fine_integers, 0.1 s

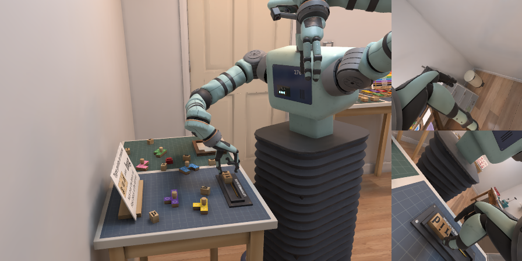R 417 42 51, 4 10 -99, -93 36 0, 26, tips 13 12 104, 13 65 106, 6 36 58. L 435 352 407, 0 1 -100, -64 -77 -1, 81, tips 13 10 103, 18 -89 104, 3 -90 105. Base. Camera 954 801 497, -46 -83 -31, -87 49 -4
41701,4158,5129,-17331,25139,970,2554,1298,1248,10444,1285,6514,10565,564,3608,5827,43502,35239,40684,-29431,10663,-1,8060,1275,1036,10330,1780,-8908,10424,346,-8958,10523,0,0,0

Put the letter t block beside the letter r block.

42282,2961,7280,-16893,25441,940,2613,1310,1199,10442,1289,6580,10561,564,3609,6227,43490,35238,40691,-29422,10661,0,8060,1275,1036,10330,1780,-8908,10424,346,-8958,10523,-2,-1,3
